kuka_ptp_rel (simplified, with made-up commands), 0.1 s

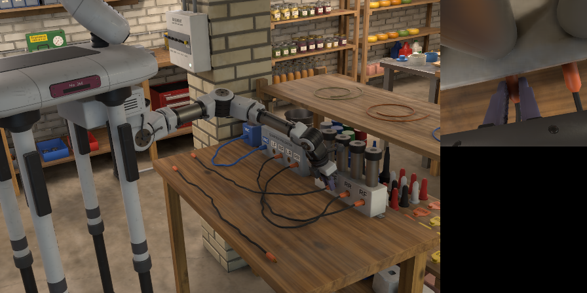R joints -1 95 107 81 -74 -67 -72, 794 -379 51, 40 -7 -91, -24 -97 -3, 15. Torso joints 643. Base. Camera -484 -1316 858, 59 71 -38, 75 -66 -6

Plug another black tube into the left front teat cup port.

GRIP(33.2)
